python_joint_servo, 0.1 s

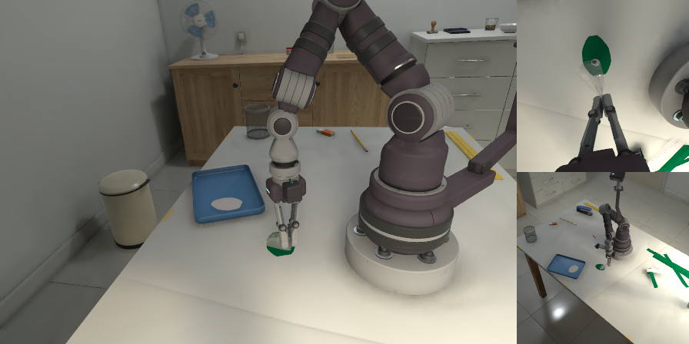R joints -9 39 63 135 33 21 70, 93 157 811, -5 2 -100, -30 -95 0, 2. Camera -249 417 1147, 76 -47 -45, -55 -83 -6
arm.servo_j([-0.153, 0.683, 1.098, 2.362, 0.583, 0.367, 1.221])
arm.gripper.move(0.002)

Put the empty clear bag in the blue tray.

arm.servo_j([-0.043, 0.682, 1.103, 2.327, 0.508, 0.444, 1.129])
arm.gripper.move(0.000)
